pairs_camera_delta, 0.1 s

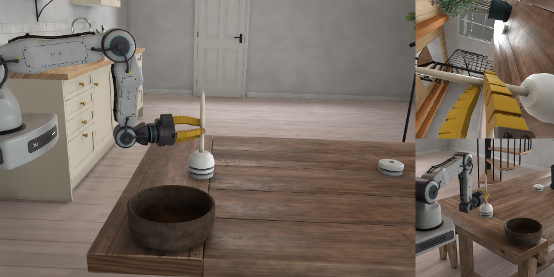R -21 -31 1247, 94 -9 33, 15 97 -18, 17. Camera 490, 3 -96 -29

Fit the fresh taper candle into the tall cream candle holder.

position x=-1 y=+5 z=+2 rotation rx=+0.0 ry=+0.2 rz=+0.1 grip=-15
